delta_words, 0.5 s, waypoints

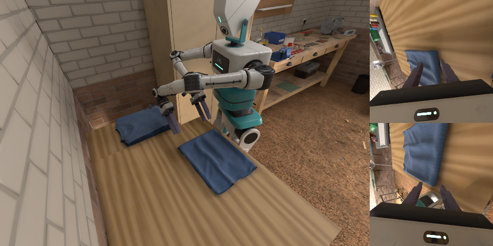R 108 648 841, 37 71 -59, -38 70 60, 60. L -80 646 721, 37 71 -59, -38 70 60, 57. Base. Camera 743, -3 63 78, 100 5 0

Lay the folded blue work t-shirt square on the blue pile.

R right 18 down 57 near 25 tipnear 3 tipright 2 close 7 L right 18 down 58 near 25 tipnear 3 tipright 2 close 3 B500500500
